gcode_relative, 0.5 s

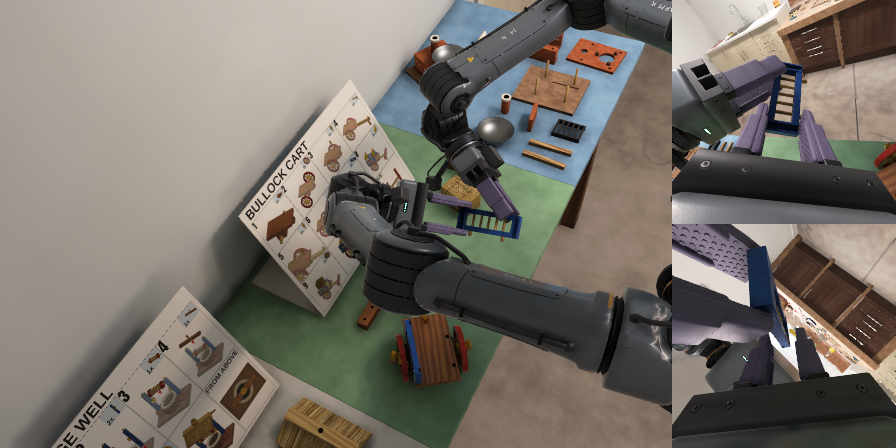R 355 -47 280, -82 51 -27, -12 -60 -79, 30. L 425 -15 263, -86 -41 -29, -18 79 -58, 40. Base. Camera 141 681 1234, 39 -48 -79, -85 -51 -12

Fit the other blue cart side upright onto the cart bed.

T1 G91 G1 X0.0 Y0.0 Z0.0 A0.0 B0.0 C0.0 S0.0
T2 G91 G1 X0.0 Y0.0 Z0.0 A0.0 B0.0 C0.0 S0.0
